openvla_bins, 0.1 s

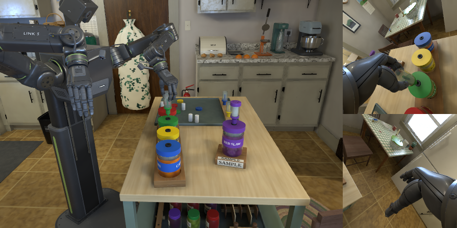R -242 -24 737, 3 92 40, 32 37 -87, 81, tips 13 -10 103, 18 89 104, 3 90 105, -11 90 102, -24 88 86. L -16 -70 1064, 3 92 39, -66 -28 70, 27, tips 14 -19 104, 20 -58 105, 5 -58 105, -9 -36 47, -18 -35 43. Base. Camera 1447, -2 -92 -39

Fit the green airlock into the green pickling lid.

128 128 128 128 128 128 255 128 128 128 128 128 128 128 128 128 128 128 128 128 128 128 128 130 129 128 128 128 37 128 128 128 128 128 128 128 128 128 128 128 128 128 128 128 128 128 128
